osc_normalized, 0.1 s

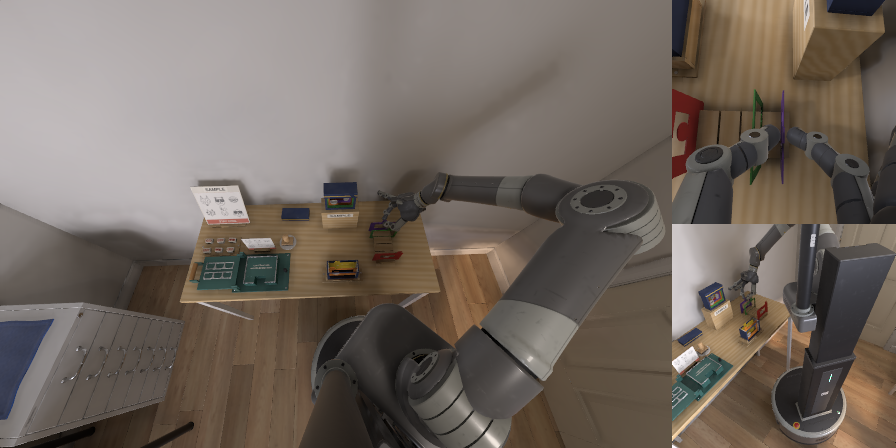R 495 342 113, -28 42 -86, 76 64 6, 7, tips 0 -17 176, 30 121 160, 0 13 178, -30 122 160. Base. Head 40 61. Camera -10 199 939, 37 31 -87, 64 -77 0

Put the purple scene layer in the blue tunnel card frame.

[0.000, 0.000, 0.000, 0.000, 0.000, 0.000, 1.00, 0.000, 0.014, 0.000, 0.000, 0.000, 0.000, 0.000, -0.020, 0.001, 0.000, 0.000, 0.000, 0.000, 0.000, 0.000, 0.000, 0.000]
